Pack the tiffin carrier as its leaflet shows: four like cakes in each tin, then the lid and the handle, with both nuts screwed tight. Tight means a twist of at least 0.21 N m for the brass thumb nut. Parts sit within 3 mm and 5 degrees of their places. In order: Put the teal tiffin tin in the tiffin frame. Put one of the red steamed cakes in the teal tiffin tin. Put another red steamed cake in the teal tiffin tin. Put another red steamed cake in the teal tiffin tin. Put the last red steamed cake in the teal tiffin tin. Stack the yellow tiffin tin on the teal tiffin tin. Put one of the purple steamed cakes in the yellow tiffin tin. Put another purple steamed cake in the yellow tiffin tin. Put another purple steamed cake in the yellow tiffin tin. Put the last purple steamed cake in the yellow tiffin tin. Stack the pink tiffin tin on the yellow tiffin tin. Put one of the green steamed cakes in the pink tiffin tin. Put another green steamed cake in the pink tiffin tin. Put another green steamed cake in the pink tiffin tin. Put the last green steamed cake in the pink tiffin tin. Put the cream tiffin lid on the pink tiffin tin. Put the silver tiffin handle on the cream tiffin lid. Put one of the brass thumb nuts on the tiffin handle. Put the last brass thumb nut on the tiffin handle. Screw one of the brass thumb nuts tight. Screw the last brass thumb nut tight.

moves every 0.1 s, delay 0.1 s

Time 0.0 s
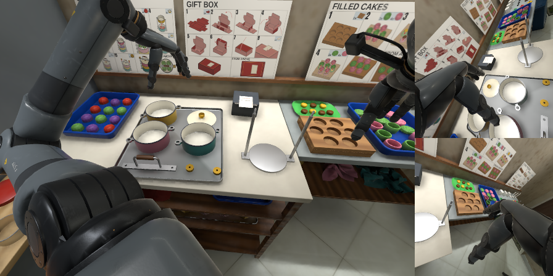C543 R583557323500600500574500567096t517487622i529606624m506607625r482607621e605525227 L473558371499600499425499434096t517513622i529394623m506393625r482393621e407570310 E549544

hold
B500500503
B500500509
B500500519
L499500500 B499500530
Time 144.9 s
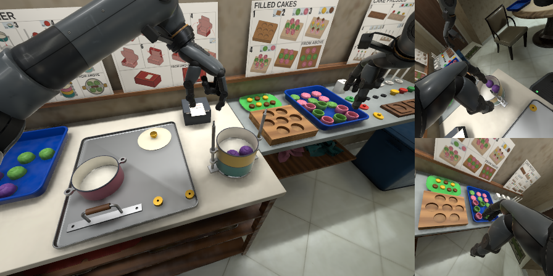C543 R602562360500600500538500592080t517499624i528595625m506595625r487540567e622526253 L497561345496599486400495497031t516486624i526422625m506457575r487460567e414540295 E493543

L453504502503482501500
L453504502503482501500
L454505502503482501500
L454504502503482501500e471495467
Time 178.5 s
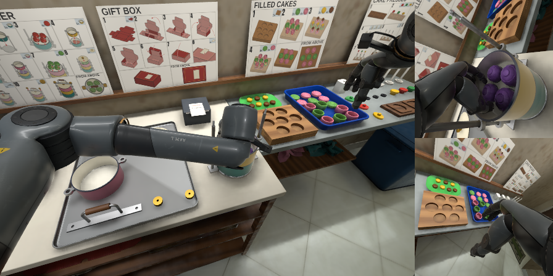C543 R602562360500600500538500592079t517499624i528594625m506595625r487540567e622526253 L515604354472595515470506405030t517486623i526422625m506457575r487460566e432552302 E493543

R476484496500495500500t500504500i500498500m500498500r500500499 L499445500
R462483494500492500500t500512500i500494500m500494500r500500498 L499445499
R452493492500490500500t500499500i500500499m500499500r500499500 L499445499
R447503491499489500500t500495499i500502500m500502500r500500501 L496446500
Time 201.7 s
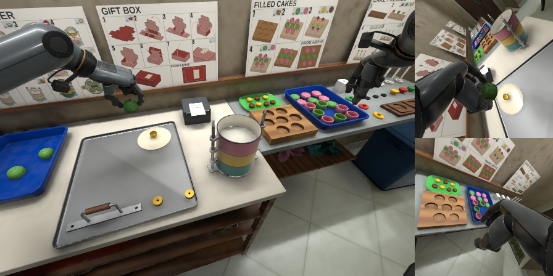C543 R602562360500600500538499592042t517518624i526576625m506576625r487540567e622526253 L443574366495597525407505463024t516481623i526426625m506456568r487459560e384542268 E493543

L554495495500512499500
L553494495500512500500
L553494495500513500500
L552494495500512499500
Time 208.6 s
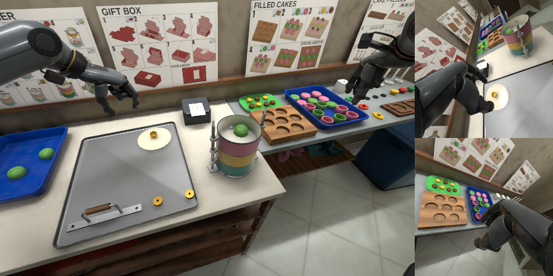C543 R602562361500600500538500592042t517518624i526576625m506576625r487540567e622526254 L435575358501600503423503436030t517485623i526422625m506456575r487460566e381538261 E493543

L450519500498485498500
L451521500498486497500
L451521501498486497500
L451521500498485497500
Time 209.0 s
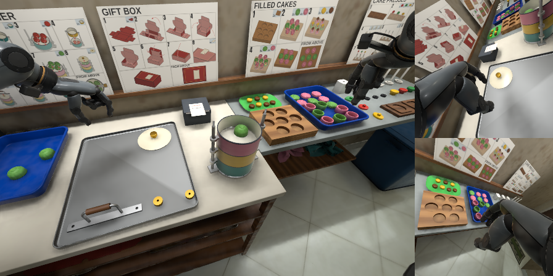C543 R602562361500600500538500592042t517518624i526576625m506576625r487540567e622526254 L413583358505600500440503420030t517485623i526422625m506456575r487460566e378539253 E493543

L451521500498485497500
L451521500498485498500
L451522500498485498500e499501496
L451521500498485497500
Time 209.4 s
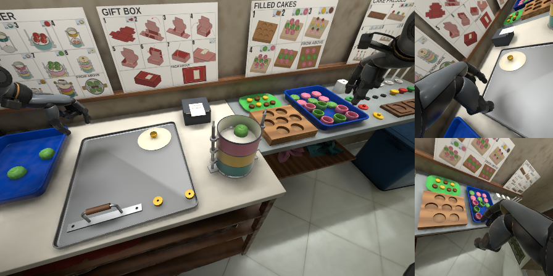C543 R602562361500600500538500592042t517518624i526576625m506576625r487540567e622526254 L391593358510600498460502409030t517485623i526422625m506456575r487460566e376541249 E493543

L451520500498485497500
L451522499498485497500
L452522499498486497500
L452522500498486498500
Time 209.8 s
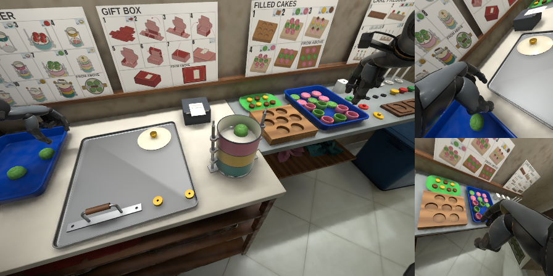C543 R602562361500600500538499592042t517518624i526576625m506576625r487540567e622526254 L367603357516599498484500401030t517485623i526422625m506456575r487460566e376545250 E493543

L455524500498486498500
L461529500498488498500
L474524500499492499500
L490512500
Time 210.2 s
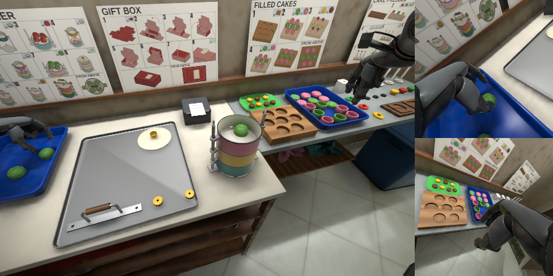C543 R602562361500600501538499592042t517518624i526576625m506576625r487540567e622526254 L351613357520598498501498400030t517485623i526422625m506456575r487460566e377550255 E493543

L499501500
hold
hold
hold
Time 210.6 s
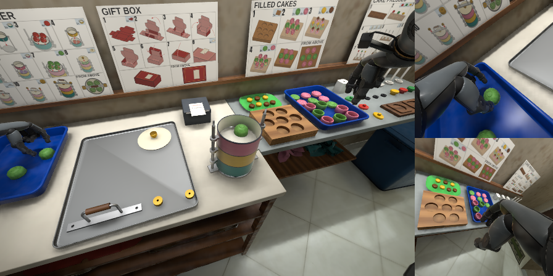C543 R602562361500600500538499592042t517518624i526576625m506576625r487540567e622526254 L348616357520598498504498400030t517485623i526422625m506456575r487460566e377552256 E493543

L499509500t500502500i500499500
L499518500
L500520500e502506505
L501515500
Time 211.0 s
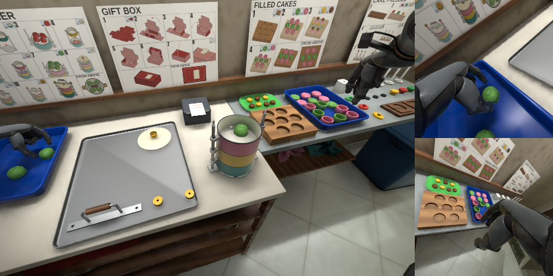C543 R602562361500600500538499592042t517518624i526576625m506576625r487540567e622526254 L348619357520598498504498400032t517487623i526421625m506456575r487460566e378554257 E493543

L500507500
hold
L500500500
hold
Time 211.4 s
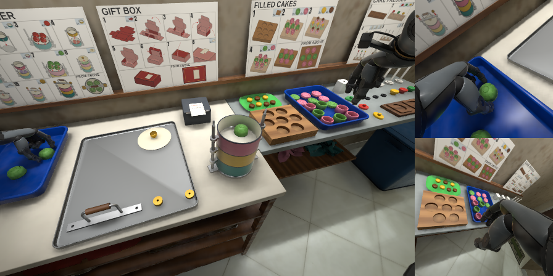C543 R602562361500600500538499592042t517518624i526576625m506576625r487540567e622526254 L348623357520598499504498400033t517487623i526421625m506456575r487460566e378555258 E493543

Lt500497500i500502500
Lt500495500i500505500
Lt500495500
Lt500496500i500504500
Lt500499500i500502500
Lt501497500i500504500m500500497r500500498
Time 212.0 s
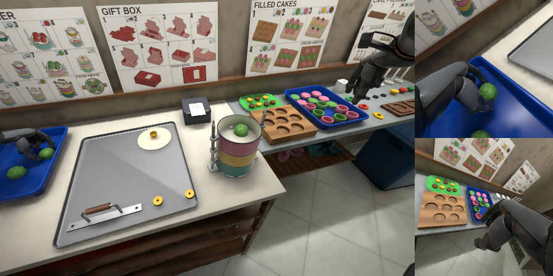C543 R602562361500600500538499592042t517518624i526576625m506576625r487540567e622526254 L348623357520598499504498400027t517483623i526424625m506456575r487460566e378555258 E493543

L500497500r500500497
L500481499t501495500i500505500m500500497r500500497
L500463499i500505499m500500497r500500497
L500450499t500494499m500500497
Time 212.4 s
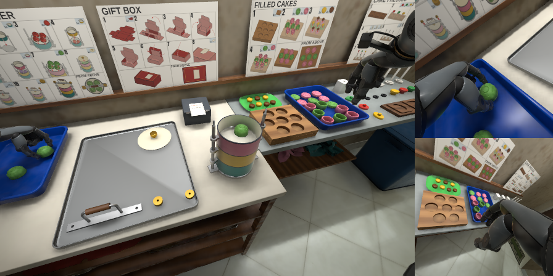C543 R602562360500600500538500592042t517518624i526576625m506576625r487540567e622526253 L348618357520598498504498400026t517483624i526425625m506456572r487460563e378553257 E493543

L501445500i500505499m500500497r500499498
L500445500e501478497
L500445500
L500444500
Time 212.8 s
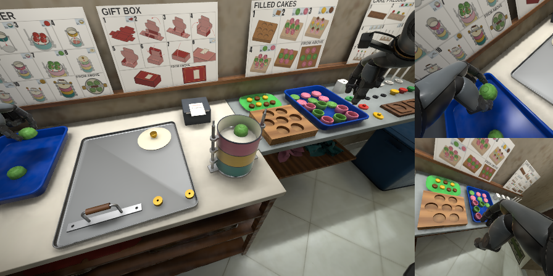C543 R602562361500600500538500592042t517518624i526576625m506576625r487540567e622526253 L348592357519598499504498400025t516482623i526426625m506456568r487459561e377542254 E493543

L500444499
L502444499
L508448499499501500500
L521460499499506500500
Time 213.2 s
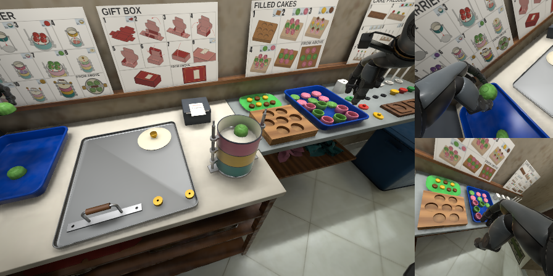C543 R602562361500600500538499592042t517518624i526576625m506576625r487540567e622526254 L348571357520598499504498400024t516481623i526426625m506456568r487459561e379538255 E493543

L535472498500512500500
L546486496500516500500e498493491
L553495495500517500500e497494489
L554500495500517500500e498496491
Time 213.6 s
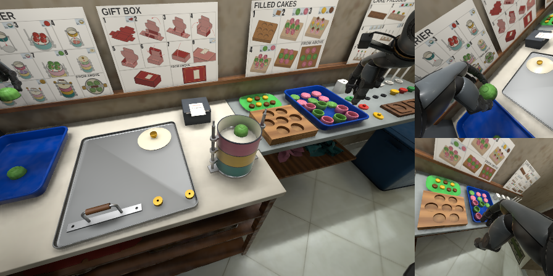C543 R602562361500600500538500592042t517518624i526576625m506576625r487540567e622526254 L365560356519598495486497401024t516481623i526426625m506456568r487459561e379534254 E493543

L555501496500518499500
L556500497500518499500
L555500496500518499500
L555500496500518499500
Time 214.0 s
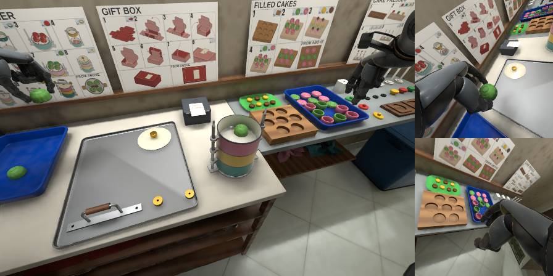C543 R602562361500600500538500592042t517518624i526576625m506576625r487540567e622526254 L389560354516598490460498408024t516481623i526427625m506456568r487459561e378533251 E493543

L556500496499518500500
L557500496499518500500
L556500496500518499500e505501513
L555500495500517499500e507498517
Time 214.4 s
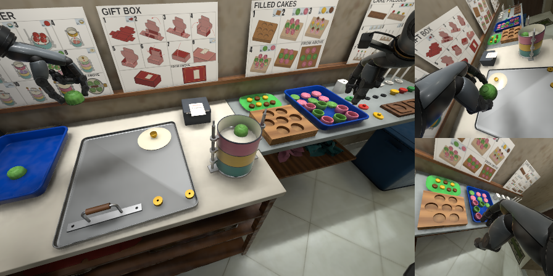C543 R602562361500600500538500592042t517518624i526576625m506576625r487540567e622526254 L413560352513598485437497423024t516481623i526427625m506456568r487459561e380534256 E493543

L555500495500517499500
L555500495500518500500
L556500496500518500500
L556500496500517499500
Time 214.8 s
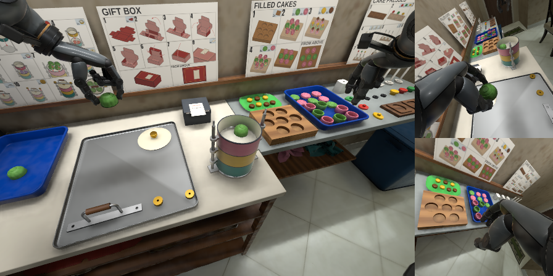C543 R602562361500600500538499592042t517518624i526576625m506576625r487540567e622526254 L437561350509598482418497442024t516481623i526427625m506456568r487459561e383534264 E493543

L556500495500517499500e518502527
L555499495500518500500e522499528
L555499495500518500500e526500530
L556500496500517500500e530501531
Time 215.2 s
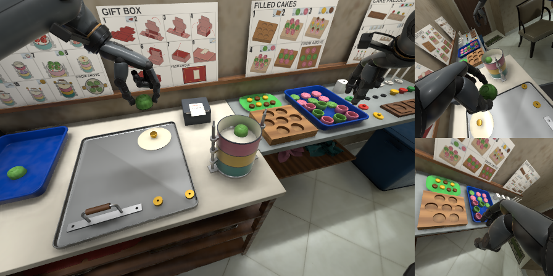C543 R602562361500600500538499592042t517518624i526576625m506576625r487540567e622526254 L462560349504598481406497466024t516481623i526427625m506456568r487459561e391535277 E493543

L555501496500517500500e533501530
L555500495500517499500e536500528
L555500494500517499500e540499527
L555500495500517500500e544499524
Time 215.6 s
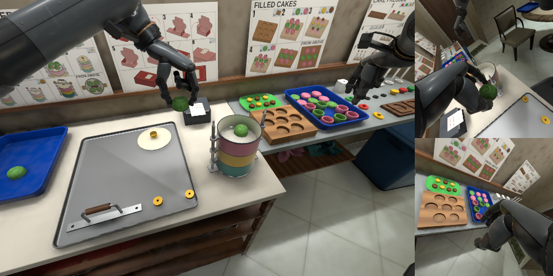C543 R602562361500600500538499592042t517518624i526576625m506576625r487540567e622526253 L486560347499598480400498492024t516481623i526427625m506456568r487459561e406535290 E493543

L556500495500518500500e550498522
L555501495500518499500
L552505495500517499500
L542518496501513500500
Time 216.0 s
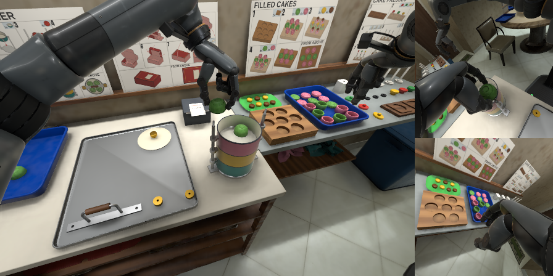C543 R602562361500600500538499592042t517518624i526576625m506576625r487540567e622526253 L510561345494598480402498519024t516481623i526427625m506456568r487459561e427535300 E493543

L530533497501509500500
L515543499e509519504
L504546500e498518503
L500531500
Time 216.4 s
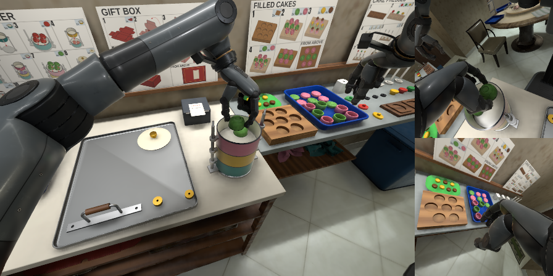C543 R602562361500600500538500592042t517518624i526576625m506576625r487540567e622526253 L521579344492598481405498530024t516481623i526427625m506456568r487459561e440542303 E493543

L499512499
L500502499
L500500500500500500500
L500500500
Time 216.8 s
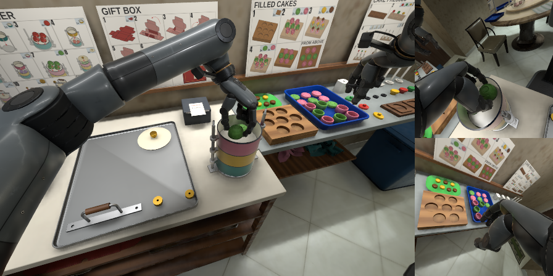C543 R602562361500600500538499592042t517518624i526576625m506576625r487540567e622526254 L521582344492598481405498530024t516481623i526427625m506456568r487459561e439544303 E493543

hold
L499502500
L500511499
L500521498501500499500
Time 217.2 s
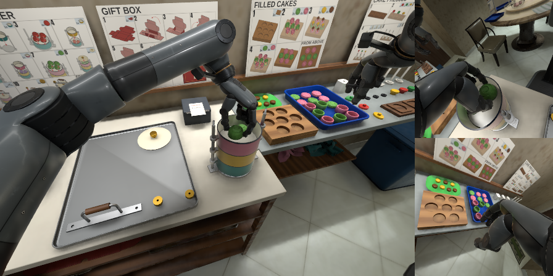C543 R602562361500600500538500592042t517518624i526576625m506576625r487540567e622526254 L521583344492598481405498530024t516481623i526427625m506456568r487459561e439544303 E493543

L500524499
L499522500
L500516500
L500510500
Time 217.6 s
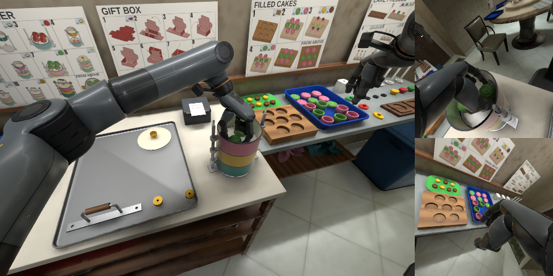C543 R602562361500600500538500592042t517518624i526576625m506576625r487540567e622526253 L521593344493598482405499530024t516481623i526427625m506456568r487459561e437550303 E493543

hold
L500501499
hold
hold
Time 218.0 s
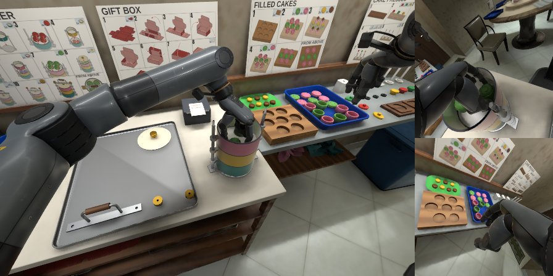C543 R602562361500600500538500592042t517518624i526576625m506576625r487540567e622526254 L521594344493598482405499530024t516481623i526427625m506456568r487459561e437551303 E493543

Lt501497500
Lt501499500i500502500
Lt500501500i500499500
hold
Lt500502500i500498500
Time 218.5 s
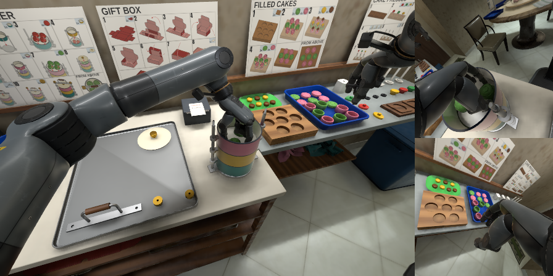C543 R602562361500600500538500592042t517518624i526576625m506576625r487540567e622526254 L521594344493598482405499530025t517482623i526425625m506456568r487459561e437551303 E493543

Lt500502500i500497500
Lt500503500i500497500
hold
Lm500500503r500501502
Li500499500m500500505r500501504
Lm500500505r500501504
Lr500500503
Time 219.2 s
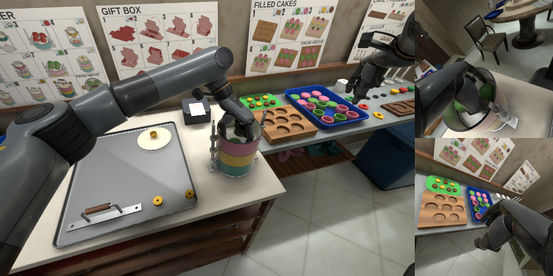C543 R602562361500600500538500592042t517518624i526576625m506576625r487540567e622526254 L521594344493598482405499530030t516485623i526422625m506456571r487460563e437551303 E493543

Lm500500502r500500502
hold
hold
L500479500e502487501
L500457500e503477500
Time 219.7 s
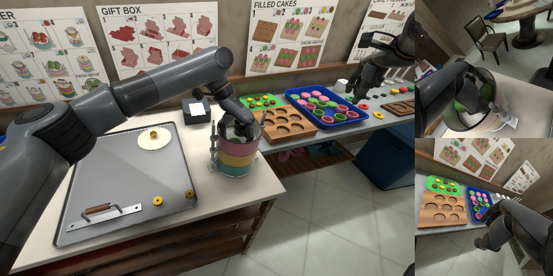C543 R602562361500600500538500592042t517518624i526576625m506576625r487540567e622526253 L521594344493598482405499530031t516486623i526422625m506456575r487460566e437551303 E493543

L500446499e504474499
L497448499e505475499
L487453501500497500500
L474462502499493500500
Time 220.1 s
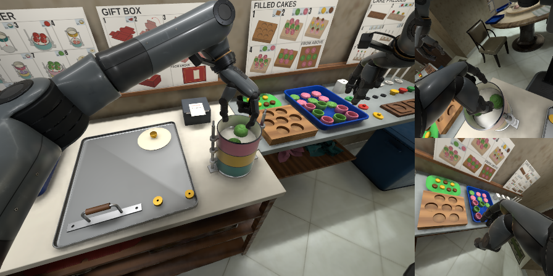C543 R602562361500600500538500592042t517518624i526576625m506576625r487540567e622526254 L520571344493598482404498529031t516486623i526422625m506456575r487460566e438540303 E493543

L460479504499489500500
L449495505500485500500
L445503505500483500500e447502483
L445505504499484500500e451501479
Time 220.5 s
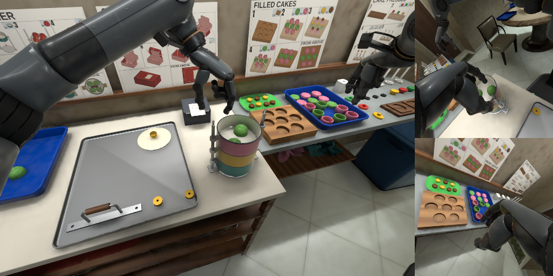C543 R602562361500600500538500592042t517518624i526576625m506576625r487540567e622526253 L502564345497598481401499511031t516486623i526422625m506456575r487460566e423537299 E493543

L446506504499484500500e455501476
L447506505500484500500
L446505505500485500500
L445506505500484501500
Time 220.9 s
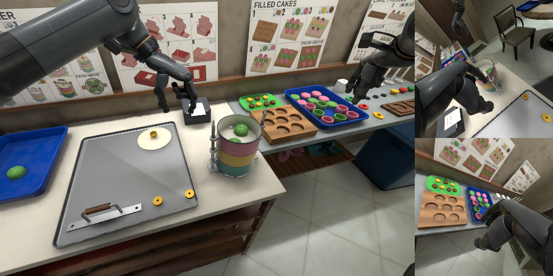C543 R602562361500600500538500592042t517518624i526576625m506576625r487540567e622526254 L478567347502598481401499486031t516486623i526422625m506456575r487460566e403538289 E493543

L446506505500484501500e471500472
L446506504499484500500e474497471
L446506504499485500500
L446506504500484500500
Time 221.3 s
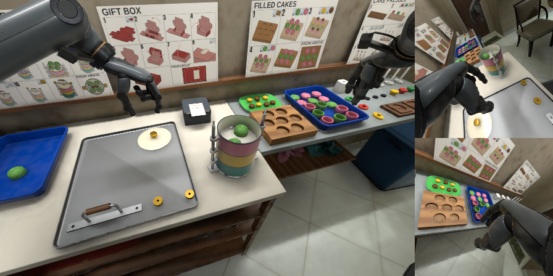C543 R602562361500600500538500592042t517518624i526576625m506576625r487540567e622526254 L451570349507598481408498460031t516486623i526422625m506456575r487460566e387539273 E493543

L446507503500484501500
L446510501500484501500
L447512499500484500500e486497471
L448514498500485500500e488497471
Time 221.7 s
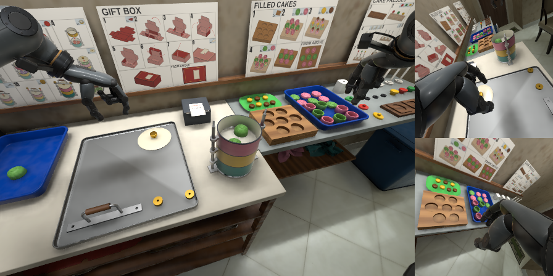C543 R602562361500600500538500592042t517518624i526576625m506576625r487540567e622526253 L428574350511598483421498439031t516486623i526422625m506456575r487460566e380538260 E493543

L448516496500485500500e490497473
L449518495500485500500
L449520493500485501500
L450521492500485501500
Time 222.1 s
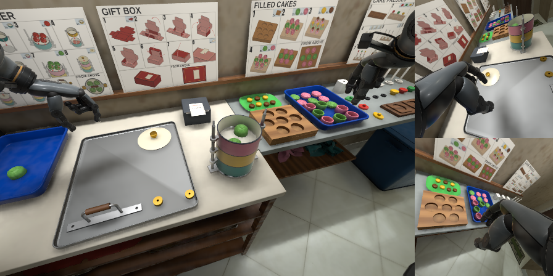C543 R602562361500600500538500592042t517518624i526576625m506576625r487540567e622526254 L408581348514598486435498424031t516486623i526422625m506456575r487460566e377538251 E493543

L451521492500485500500
L451521492500485500500
L450521492500485500500
L451521492500486500500
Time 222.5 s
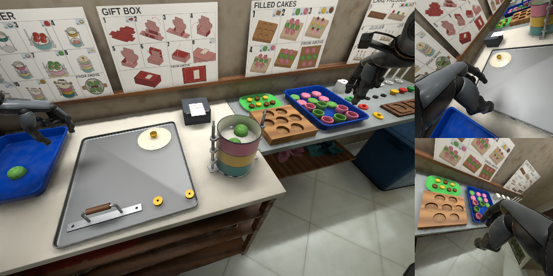C543 R602562361500600500538500592042t517518624i526576625m506576625r487540567e622526254 L384591344517598490457498410031t516486623i526422625m506456575r487460566e375537240 E493543

L451521492500486500500
L450521492499485501500
L450521492499485501500
L450522492500485500500e500502500
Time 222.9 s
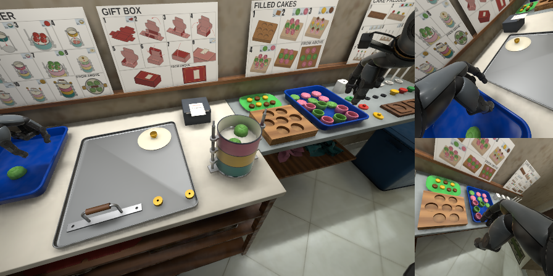C543 R602562361500600500538500592042t517518624i526576625m506576625r487540567e622526254 L365599340519598492475497403031t516486623i526422625m506456575r487460566e375538238 E493543

L452521492500485500500
L452521493500485501500
L457527493500487501500
L465529494500490500500
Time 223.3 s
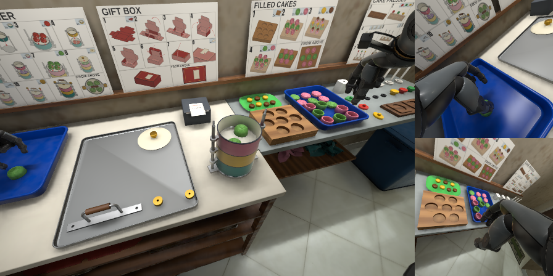C543 R602562361500600500538499592042t517518624i526576625m506576625r487540567e622526254 L344609337520598497497497400031t516486623i526422625m506456575r487460566e374541240 E493543

L480520496500494500500
hold
hold
hold
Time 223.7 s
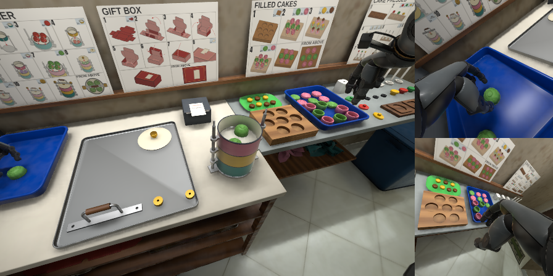C543 R602562361500600500538499592042t517518624i526576625m506576625r487540567e622526253 L337616335520598498504497400031t516486623i526422625m506456575r487460566e374545242 E493543

hold
hold
L499509501t500501500i500499500
L500518500
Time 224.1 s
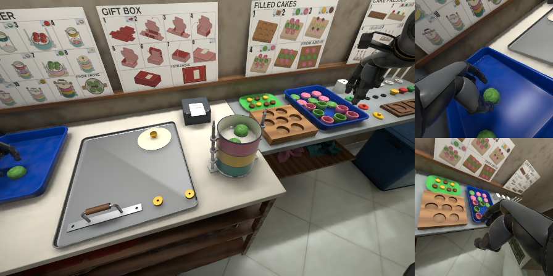C543 R602562361500600500538500592042t517518624i526576625m506576625r487540567e622526253 L337616336520598498504497400031t516486623i526422625m506456575r487460566e374545242 E493543

L500520500
L500515500
L500508500
hold
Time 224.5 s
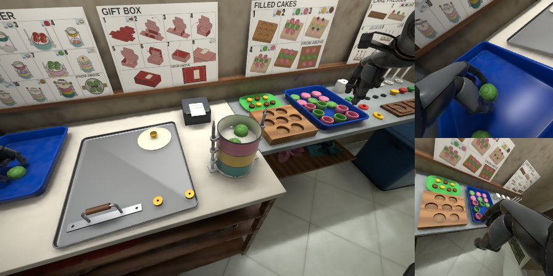C543 R602562361500600500538500592042t517518624i526576625m506576625r487540567e622526253 L337623336520598498504497400032t516486623i526421625m506456575r487460566e374548244 E493543

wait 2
Lt501497500i500503500
L500500500t501495500i500505500
hold
Lt500501500i500505500
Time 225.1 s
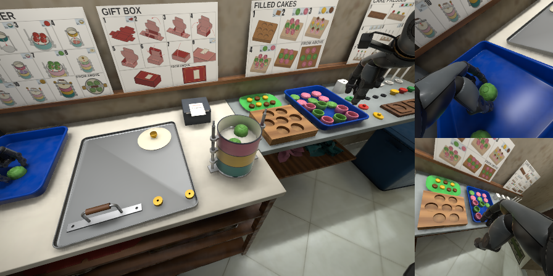C543 R602562361500600500538500592042t517518624i526576625m506576625r487540567e622526254 L336624336520598498504497400028t517484623i526423625m506456575r487460566e374549244 E493543

Lt500498500i500503500
Lt500496500i500504499m500500497r500500497
L501497500t501493500
L503482500i500504500m500500497r500500497
